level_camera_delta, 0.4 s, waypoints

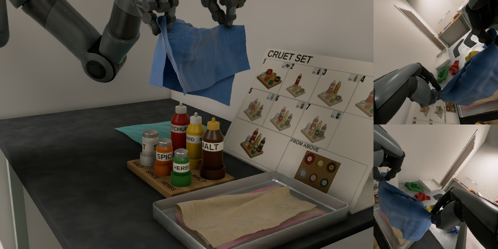R -44 42 706, 24 97 -3, 79 -21 -58, 0, tips 16 41 122, 24 54 123, 6 45 63, -14 43 56. L 77 40 838, 25 97 -4, -71 21 67, 0, tips 16 -39 122, 24 -54 123, 6 -45 63, -14 -43 56. Base. Camera 390, 0 28 96, 100 -1 0

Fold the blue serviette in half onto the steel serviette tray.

R500500501t503515494i499486494m500500500r500500500 L500500502500500500500t501494498i500505498m500500500r500501500 B500500441
